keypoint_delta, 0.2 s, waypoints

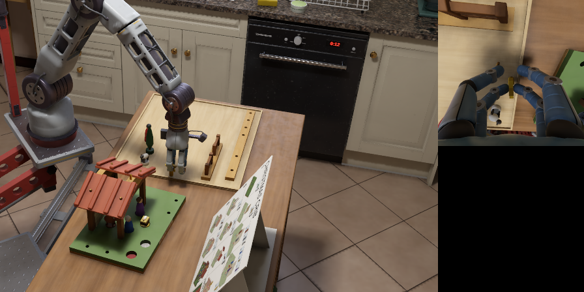R -69 1207 1570, 0 100 0, -11 0 -99, 21, tips 18 -19 147, 18 18 146, -18 11 144, -18 -11 144. Base. Camera 1253, 3 58 81, 100 -5 0

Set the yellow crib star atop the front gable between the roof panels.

R500500500501500504500500495t500500500i500500500m500491496r500509496 B500500500
